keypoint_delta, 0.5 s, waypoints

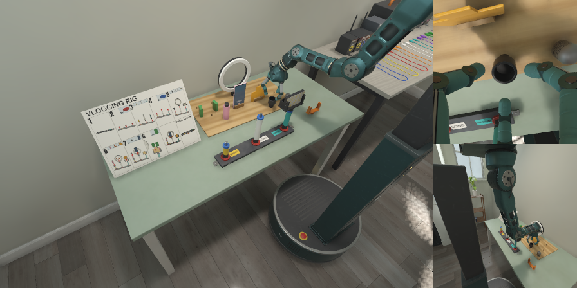R 304 750 1003, 0 100 -1, 97 0 -23, 60, tips 0 -39 153, 33 19 153, -33 19 152. Base. Camera 846, 0 76 65, 100 0 0

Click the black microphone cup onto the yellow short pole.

R500538499500499506499500503t500500500i500500500m500500500 B500500500
